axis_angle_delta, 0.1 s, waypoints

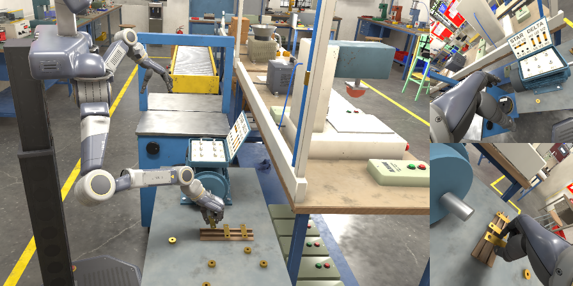R 450 -346 806, 3 0 -100, 97 -25 3, 8, tips 15 30 124, 16 61 126, 7 44 69, -10 41 61, -22 40 55. L 351 88 1182, 0 0 -100, -100 0 0, 96, tips 15 12 123, 21 -106 124, 4 -106 125, -13 -107 122, -28 -104 102. Base. Camera 10 -1350 1631, 36 83 -42, 93 -37 5

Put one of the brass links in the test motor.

right position: 0.0 1.5 4.9; rotation: -0.04 0.00 1.00 10.5; gripper: 0.0; thumb: 0.0 0.5 -0.1; index: 0.1 -0.5 -0.1; middle: 0.0 0.0 0.0; ring: 0.0 0.0 0.0; little: 0.1 0.0 0.1
left position: 0.0 0.0 0.0; rotation: -0.72 -0.70 0.01 0.1
base: 0.0 0.0 0.0
